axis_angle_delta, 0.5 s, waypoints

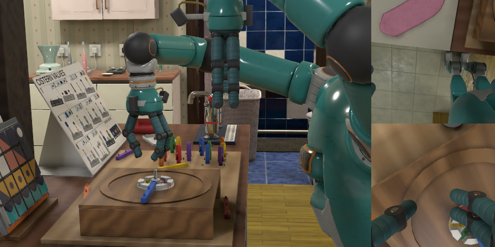R 517 -71 129, -4 3 -100, -87 50 5, 37, tips 0 -27 145, 12 27 147, -12 27 147. L 344 296 324, 0 0 -100, 0 -100 0, 126, tips 0 75 145, 12 -74 147, -12 -74 147. Base. Camera 353 1223 466, 6 -98 -20, -100 -6 -2

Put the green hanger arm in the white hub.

right position: 2.2 -16.6 -6.8; rotation: -0.03 0.01 -1.00 26.6; gripper: 3.7; thumb: 0.0 0.0 0.0; index: 0.0 0.0 0.0; middle: 0.0 0.0 0.0
left position: 0.0 0.0 0.0
